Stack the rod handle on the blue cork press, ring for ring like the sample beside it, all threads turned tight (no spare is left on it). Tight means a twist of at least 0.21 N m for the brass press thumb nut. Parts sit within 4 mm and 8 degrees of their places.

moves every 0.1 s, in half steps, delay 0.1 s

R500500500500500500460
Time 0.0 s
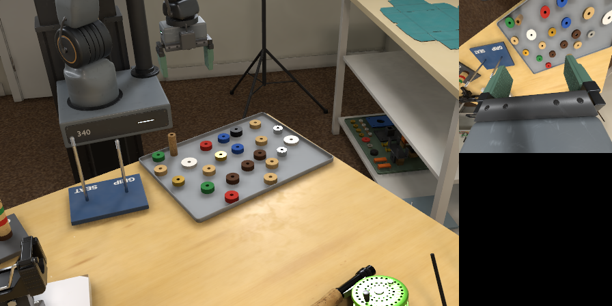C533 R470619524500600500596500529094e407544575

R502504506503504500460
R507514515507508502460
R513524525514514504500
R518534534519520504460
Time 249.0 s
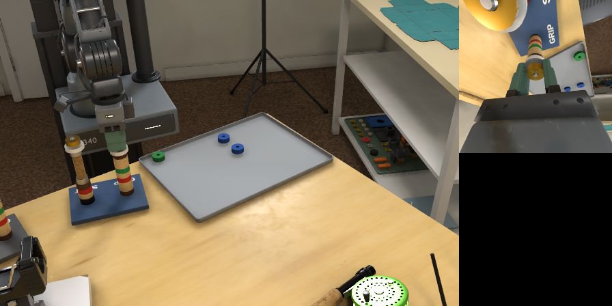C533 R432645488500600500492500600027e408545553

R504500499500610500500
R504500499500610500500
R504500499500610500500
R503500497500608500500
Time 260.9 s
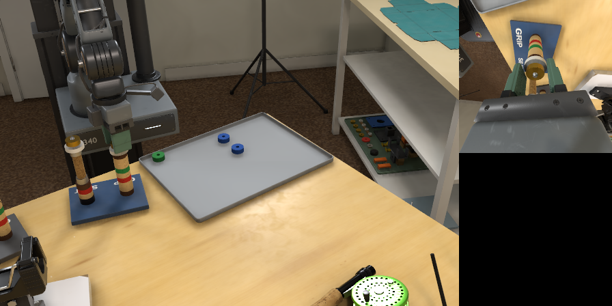C533 R433646488500600500562500421039e409545553

R500500500500390500500
R500500500500390500500
R499500498500390500500
R499500498500390500500
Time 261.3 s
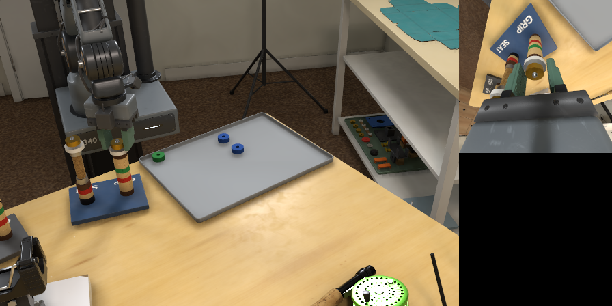C533 R433646488500600500600500492039e408545553

R500500500500390500500
R500500500500390500500
R500500500500390500500
R500500500500390500500
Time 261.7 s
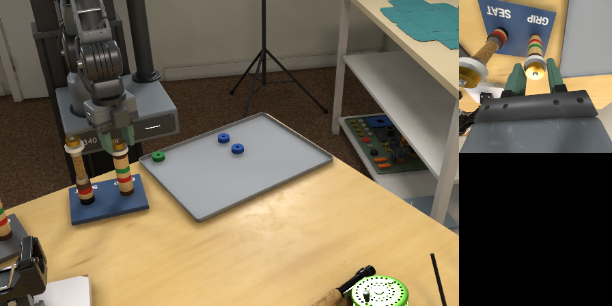C533 R432646488500600500574500568039e409546553

R500500500498390501500
R500500500498390501500
R500500500500390500500
R500500500500396500500
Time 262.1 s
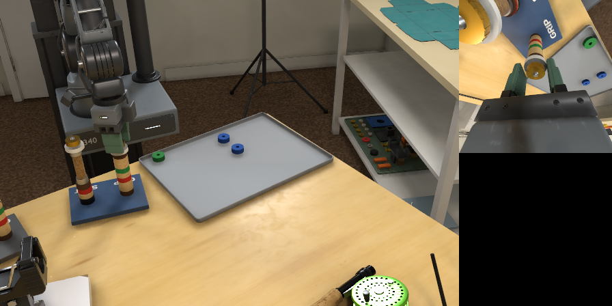C533 R432646488500600500501500600039e409546553

R500500500500436500500
R500500500500478500500
R500500500500496500500
R500500500500500500494
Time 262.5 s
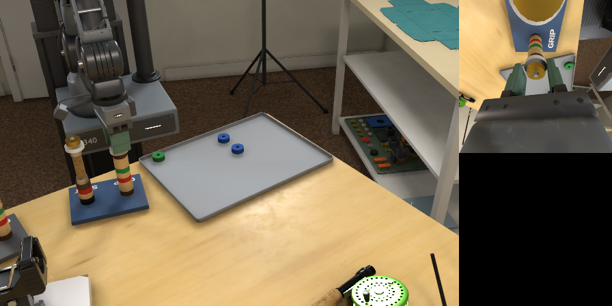C533 R432646488500600500453500588039e409546553

hold
hold
hold
hold
R500500500500500500494
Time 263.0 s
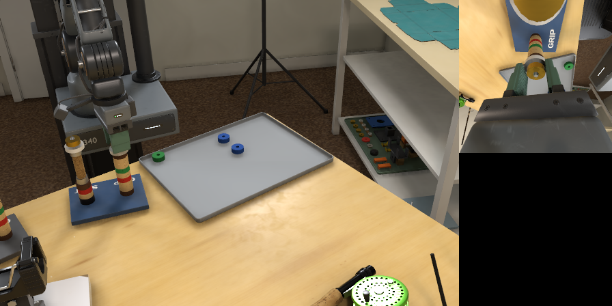C533 R433646488500600500453500588033e409546553

hold
R502500499500500500494
hold
R500500500500500500494
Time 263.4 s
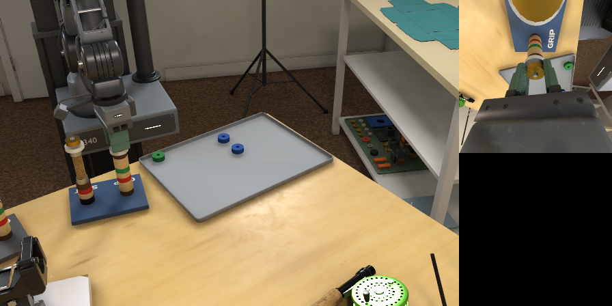C533 R432646488500600500453500588029e409546553

R500500500500508500500
R500500500500544500500
R500500500500582500500
R500500500500602500500
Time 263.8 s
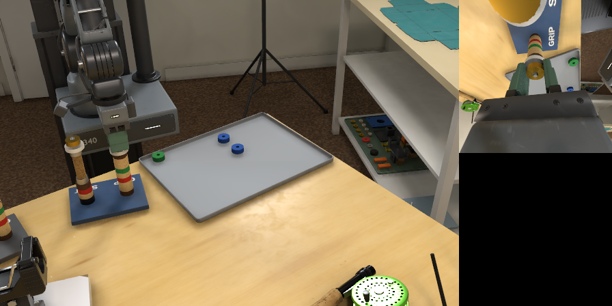C533 R432646488500600500474500596028e409546553

R500500500500606500500
R500500500500606500500
R500500500500604500500
R500500500500604500500
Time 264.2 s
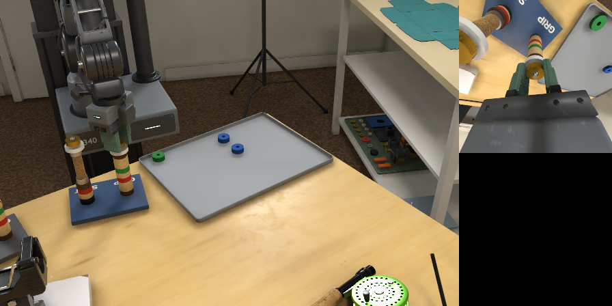C533 R432646488500600500549500587028e409546553

R500500500500606500500
R500500500500606500500
R501500502500606500500
R501500502500606500500
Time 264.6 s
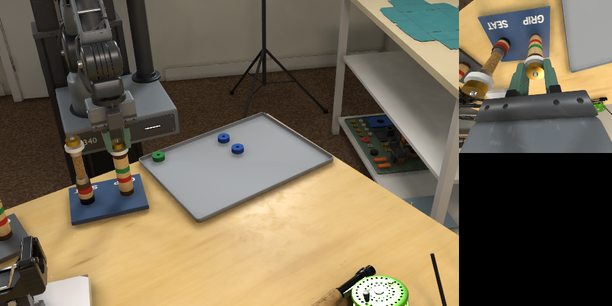C533 R432646488500600500596500526028e409546552

R501500502500600500500
R501500502500576500500
R501500502500548500500
R501500502500536500500
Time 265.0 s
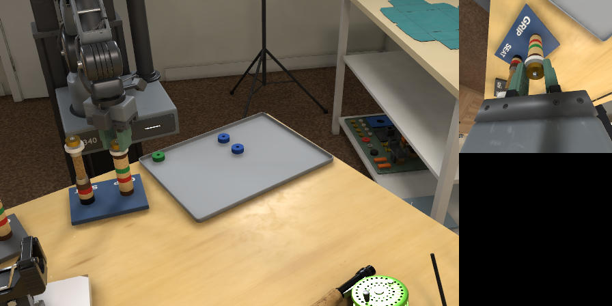C533 R432646488500600500593500463028e409546553

R501500502500532500500
R503500500500532500500
R503500500500532500500
R503500500500532500500
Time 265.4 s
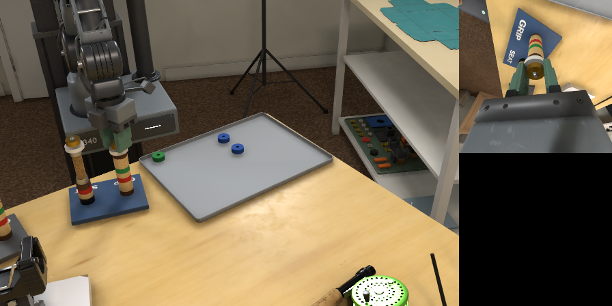C533 R432646488500600500581500442028e409546553

R503500500502532499500
R503500500502532499500
R503500500500532500500
R503500500500532500500
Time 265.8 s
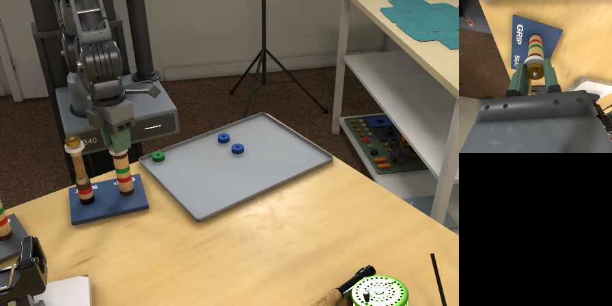C533 R432646488500600500565500424028e409546552

R503500500500532500500
R503500500500532500500
R503500500500532500500
R503500500500532500500
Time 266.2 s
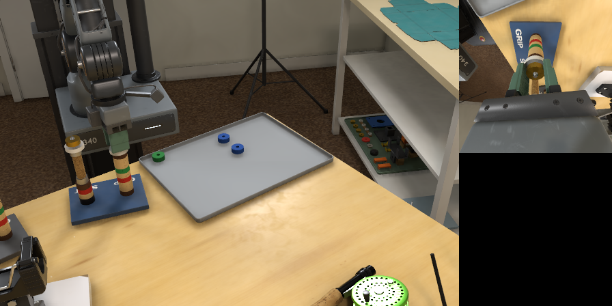C533 R432646488500600500544500410028e409546552

R503500500500532500500
R503500500500532500500
R503500500500532500500
R503500500500532500500
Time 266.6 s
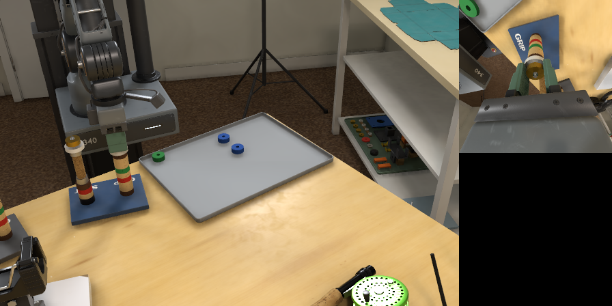C533 R432646488500600500521500402028e409546552

R503500500500532500500
R503500500499532498500
R503500500499532498500
R503500500500532500500
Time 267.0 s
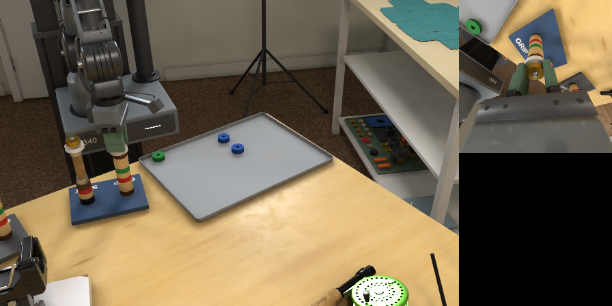C533 R432646488500600500497500400028e409546553

R503500500500532500500
R503500500500524500500
R503500500500516500500
R503500500500512500500
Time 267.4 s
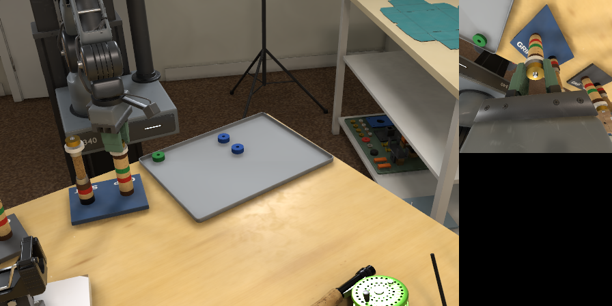C533 R432646488500600500478500402028e409546553

R500500500500496500500
hold
hold
hold
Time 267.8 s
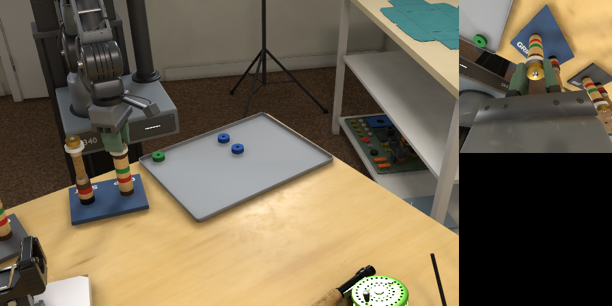C533 R432646488500600500479500402028e409546553

hold
R500500500500504500500
R500500500500510500500
R500500500500514500500
R500500500500514500500
hold
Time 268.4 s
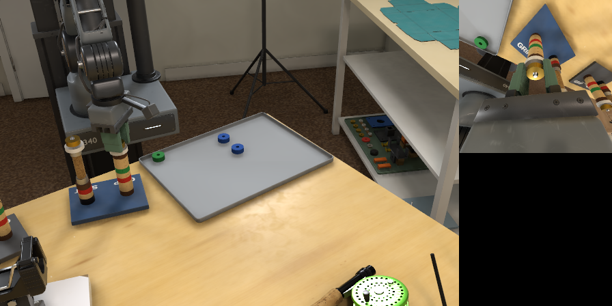C533 R432646488500600500474500403028e409546553

hold
R500500500500502500513
hold
hold
hold
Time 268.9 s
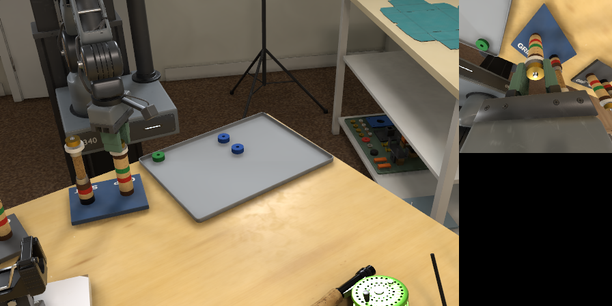C533 R432646488500600500471500404028e409546553

R500500500500502500500
hold
hold
hold
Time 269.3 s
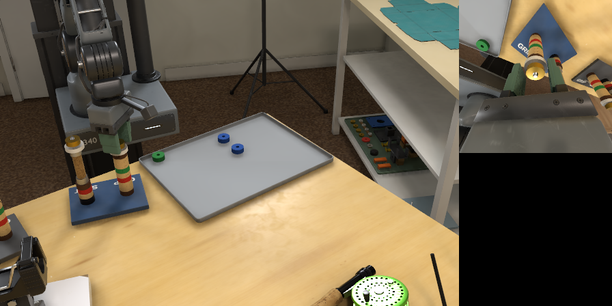C533 R432646488500600500470500405041e409546553

R500478500
R498454501
R498430507
R495414512
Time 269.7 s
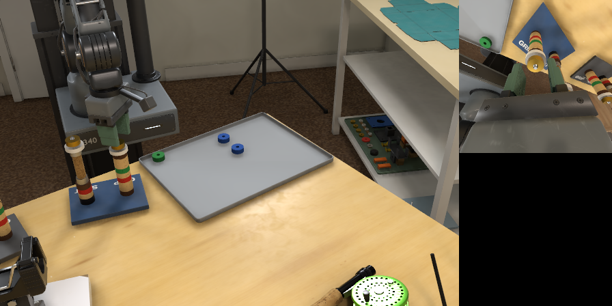C533 R432640489500600500470500405041e408545555

R491406523
R489412530
R491432526
R493456519
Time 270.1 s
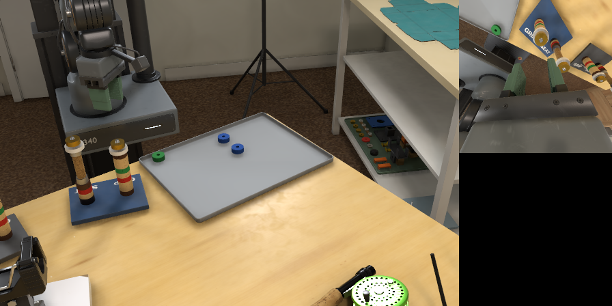C533 R430620494500600500470499405041e403543568

R496478508
hold
hold
R500502500
